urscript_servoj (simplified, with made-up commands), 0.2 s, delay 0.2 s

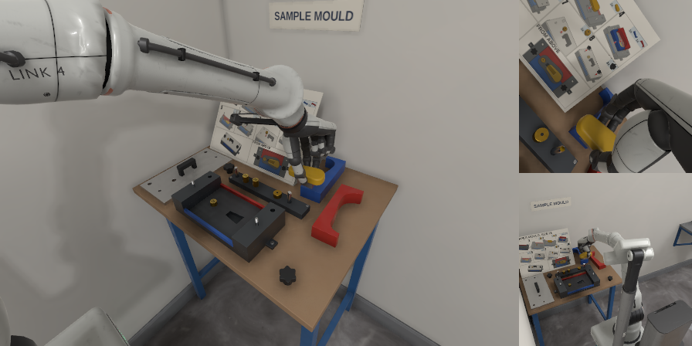R joints 3 14 100 -7 32 -26, 714 -23 121, 5 -18 -98, 98 20 1, 42, tips 21 35 176, 34 98 178, 9 99 177, -14 60 79, -31 60 72. Torso joints 386. Base. Camera 226 -292 525, 60 54 -59, 64 -77 -6
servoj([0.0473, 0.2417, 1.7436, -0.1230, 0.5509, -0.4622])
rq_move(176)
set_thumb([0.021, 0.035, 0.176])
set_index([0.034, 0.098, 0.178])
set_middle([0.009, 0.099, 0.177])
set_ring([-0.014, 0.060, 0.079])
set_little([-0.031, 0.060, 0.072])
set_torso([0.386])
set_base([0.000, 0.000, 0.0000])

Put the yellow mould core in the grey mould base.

servoj([-0.1224, -0.0173, 2.0505, -0.4142, 0.5459, -0.0321])
rq_move(204)
set_thumb([0.023, 0.055, 0.171])
set_index([0.032, 0.087, 0.175])
set_middle([0.008, 0.089, 0.174])
